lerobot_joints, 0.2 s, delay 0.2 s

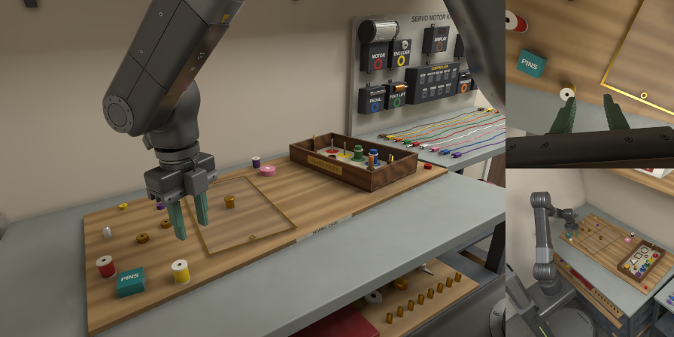R joints -41 44 89 -1 46 18, 483 280 102, 3 0 -100, 42 -91 1, 40. Torso joints 522. Base. Camera 27 353 381, 85 -37 -38, -44 -90 -9
{"j1.pos": -41.2, "j2.pos": 44.1, "j3.pos": 88.6, "j4.pos": -1.3, "j5.pos": 45.8, "j6.pos": 17.5, "grip.pos": 37, "t1.pos": 521.8, "forward.pos": 0.0, "left.pos": 0.0, "turn_left.pos": 0.0}

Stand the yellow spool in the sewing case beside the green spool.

{"j1.pos": -45.5, "j2.pos": 46.8, "j3.pos": 86.9, "j4.pos": 0.1, "j5.pos": 46.4, "j6.pos": 20.9, "grip.pos": 37, "t1.pos": 521.9, "forward.pos": 0.0, "left.pos": 0.0, "turn_left.pos": 0.0}
